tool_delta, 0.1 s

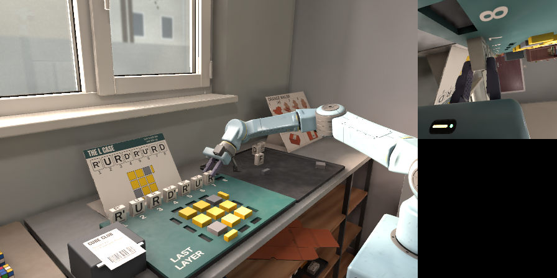R 16 385 962, -51 65 -57, 74 0 -67, 23. Camera 445, 0 26 96, 100 -1 0

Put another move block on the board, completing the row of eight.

R489501490501500501500
